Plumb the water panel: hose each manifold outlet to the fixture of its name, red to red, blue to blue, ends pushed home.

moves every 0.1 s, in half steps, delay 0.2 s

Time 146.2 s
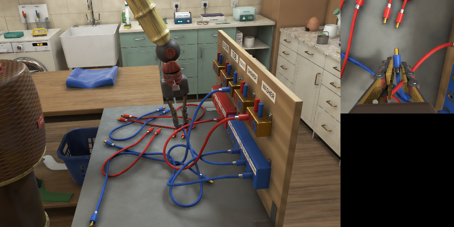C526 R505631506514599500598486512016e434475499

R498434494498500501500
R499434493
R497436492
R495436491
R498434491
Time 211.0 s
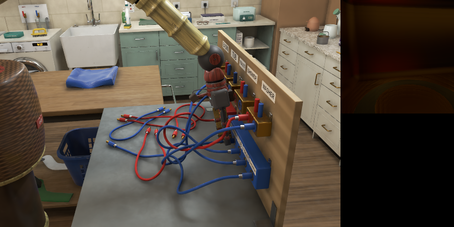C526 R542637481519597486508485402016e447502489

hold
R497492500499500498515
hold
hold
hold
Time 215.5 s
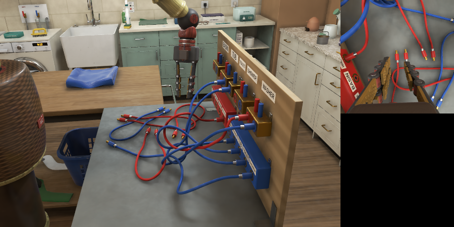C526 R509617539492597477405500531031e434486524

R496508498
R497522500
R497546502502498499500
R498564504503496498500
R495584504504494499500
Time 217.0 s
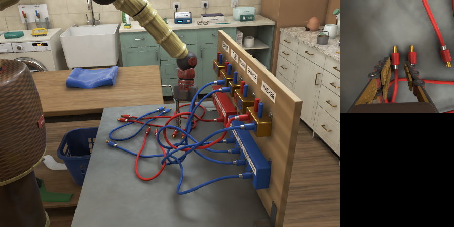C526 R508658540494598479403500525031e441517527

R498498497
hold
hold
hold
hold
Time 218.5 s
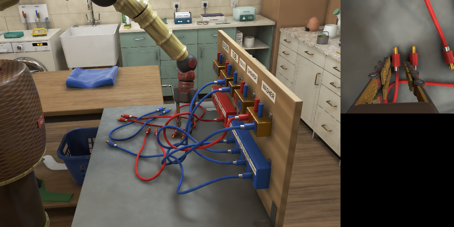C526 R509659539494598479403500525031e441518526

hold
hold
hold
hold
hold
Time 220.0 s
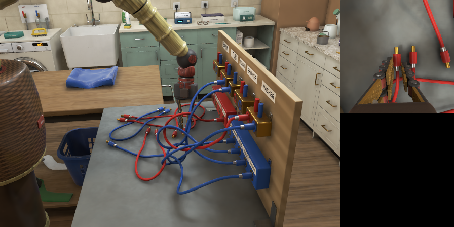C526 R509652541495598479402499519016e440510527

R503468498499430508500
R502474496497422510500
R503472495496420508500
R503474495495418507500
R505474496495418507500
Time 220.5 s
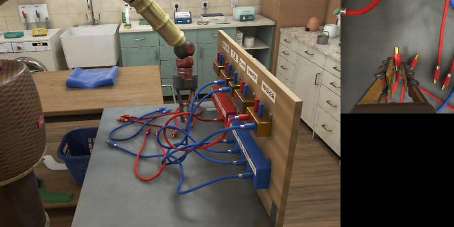C526 R511644540502597477408493461016e438502528

R506474495494418505500
R508474494492418503500
R513476490492420503500
R520476490492424503500
R533478490493436501500
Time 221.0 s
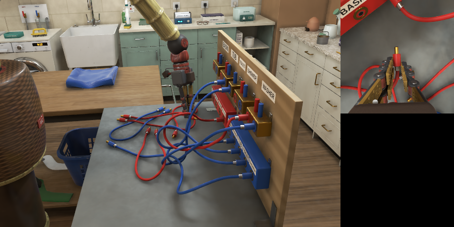C526 R513639540515596478460486410016e435494527

R538482490494448499500
R538488493497466500500
R535490496499480498500
R523494497
R514494499
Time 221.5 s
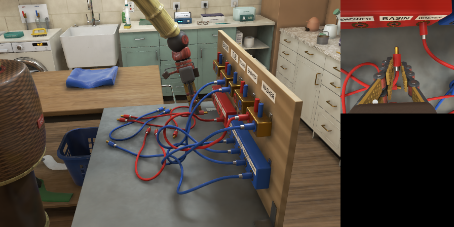C526 R522635538524596482505481402016e436493524

R506494501
hold
R498496497500498500500
hold
hold
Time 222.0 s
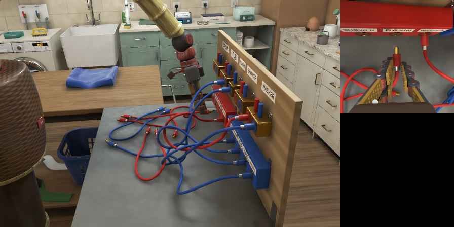C526 R525635538525595483507481402016e437494524

R507496499
R518494501502500499500
R526492500502500496500
R526490500
R519496498
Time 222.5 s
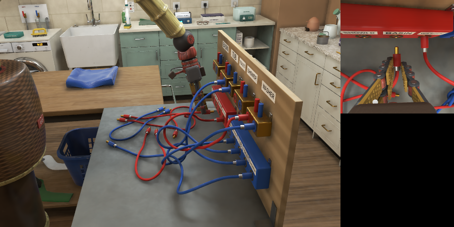C526 R528635538525595483507481402016e438496523

R512502496
R508506497
R508504497
R508500497
R509496498
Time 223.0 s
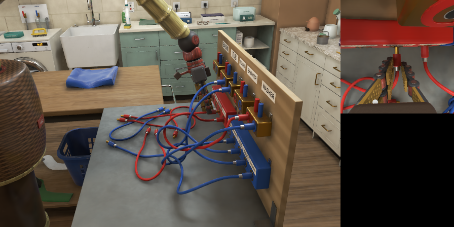C526 R533636538526595484507481402016e440499523

R506494498
R506494498
hold
hold
R509494498505500496500
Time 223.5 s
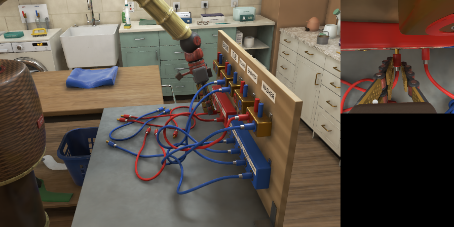C526 R534636538526595484508481402016e440501523

R516494498509500495500
R523494497515500496500
R529494498516500495500
R537496499508502491500
R541496501497502490500
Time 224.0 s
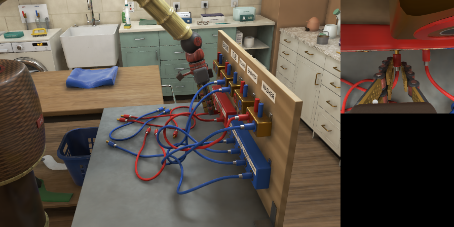C526 R535636538525596490508488401016e441501520

R542498505481500489500
R541498506469500489500
R539498508465498487500
R531496507469498486500
R527494502494498489500
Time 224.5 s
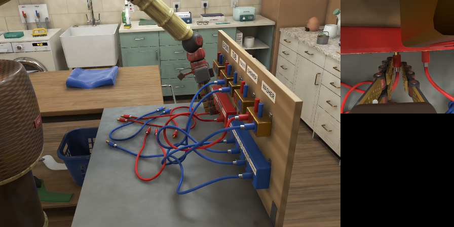C526 R536636539526593475506473404017e441510527

R527492499518496494500
R526492495535496496500
R526492495538498493500
R525492496527500492500
R524492499508502491500
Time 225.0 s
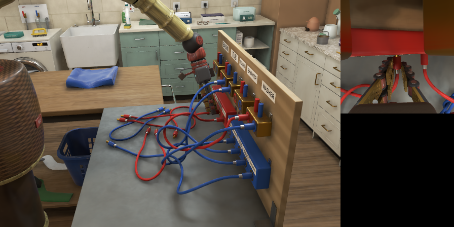C526 R537636539526595481508478403016e442506523

R525492503487502490500
R524492504474502490500
R519492505475500491500
R514492502488498494500
R506492498498498497500
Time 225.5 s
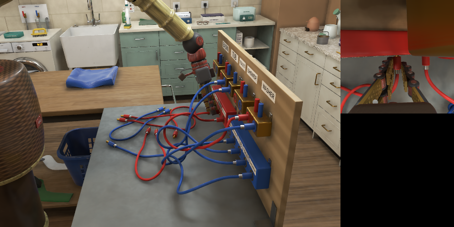C526 R537637539527593475506472404016e441509527

R500492497
R499492496500498497500
Re507504505
hold
hold
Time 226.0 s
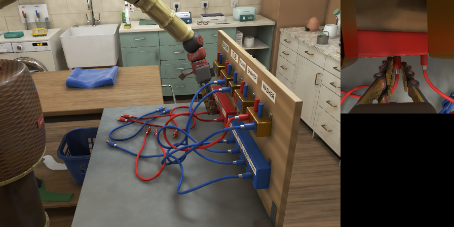C526 R537637539527592472507469405016e441507527

R506492498508500497500
R513492497518500494500
R518492496529500495500
R522492496531500494500
R524492499512500493500
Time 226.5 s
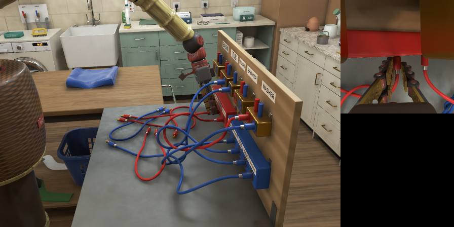C526 R537637539527594480507477403016e442504523

R524492502491502492500
R524494504473502491500
R521494507467500490500
R515492503478498492500
R510492500492498496500
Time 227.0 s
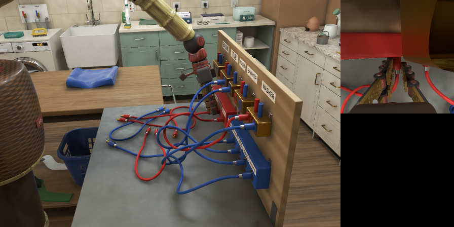C526 R538637539527593476506473404016e441510527

R503492498
R496492498499498498500
R495492497
hold
hold
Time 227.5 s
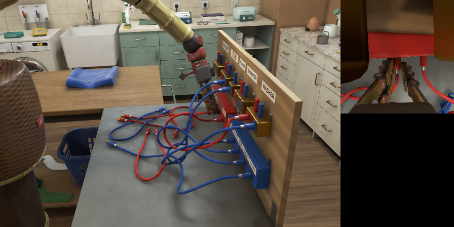C526 R538637539528591469507466406016e440509529

R503492498510500497500
R510492497520500497500
R516492495530500497500
R520492497532500495500
R523492497
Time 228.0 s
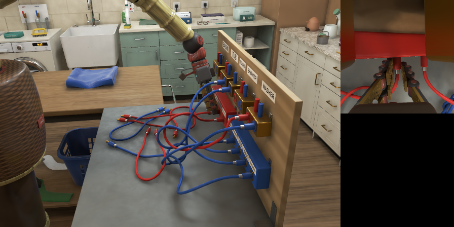C526 R538637539527594478507475403016e441505524

R523492500498502491500
R522494506478502492500
R522494506470500491500
R519492505475498491500
R517492502487498493500
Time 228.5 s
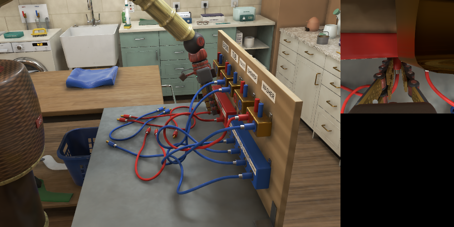C526 R538636539527594478506475403016e441509526

R507492499495498497500
R499492498499498498500
R498492497
hold
hold
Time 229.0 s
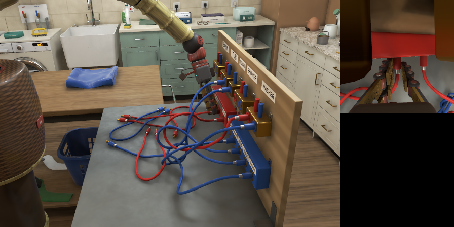C526 R538637539527591469507466406016e440509529

R503494498503500498500
R509494498508500497500
R516494498515500496500
R523494497519500495500
R525496496521500494500
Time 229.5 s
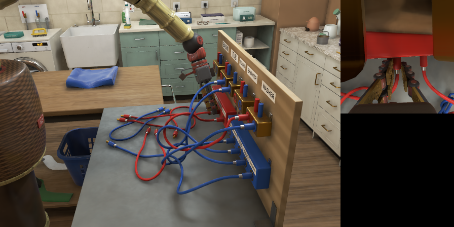C526 R538637539527592472507469405016e441508527

R526496497515500493500
R526496500499502493500
R522496503484502492500
R517496502482500494500
R511496501492500496500
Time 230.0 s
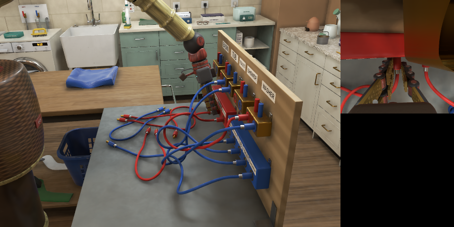C526 R538636539527594478507476403016e441509526

R506496498499498498500
R499498496
R499498496500500500500
hold
hold
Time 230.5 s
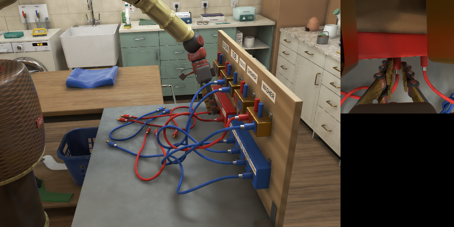C526 R538637539527592472507469405016e441509527

R499498496502500499515
hold
hold
R499498496500500500500
hold
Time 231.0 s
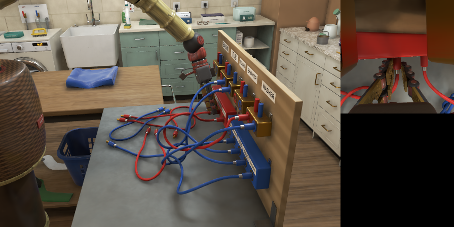C526 R538637539527592472507470405017e441508527

R499496498
hold
hold
R498488501
R497478505502500499500
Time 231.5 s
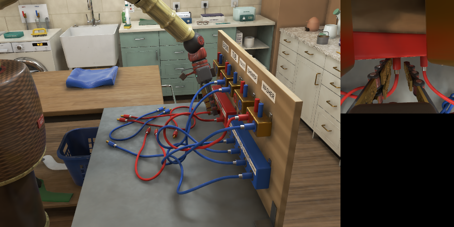C526 R538637539527592472507469405030e441508527

R495462509
R493446513504500499500
R488432517
R486420521506498501500
R484412525
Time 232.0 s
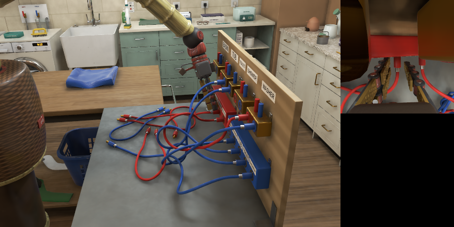C526 R538629542527593474507471404031e438499528

R487408525504498502500
R485410527505498503500
R484412525507496502500
R476420524506488501500
R463434524504478502500
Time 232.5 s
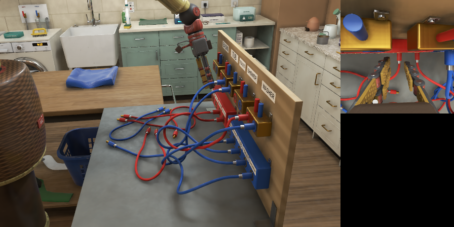C526 R534607549527594479509475404031e432482528

R447454523505464503500
R434472523507452505500
R420492522507436505500
R410508522507426505500
R408518519505424506500
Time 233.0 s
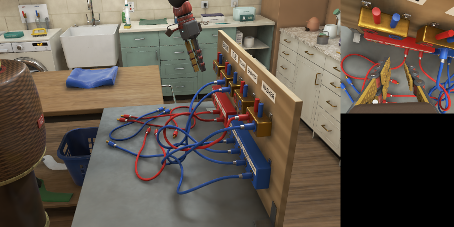C526 R522594556530595492539480410031e422464525

R412522518505426506500
R415524518503426508500
R414528517503428508500
R411530519503426508500
R405534518502422509500
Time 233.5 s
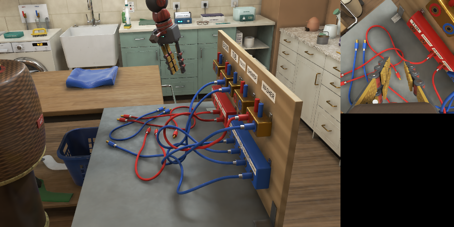C526 R499600562523596513587486453031e416457522

R401536519501418507500
R396540520499416508500
R395542519499414508500
R396540520499414508500
R395540519496414508500
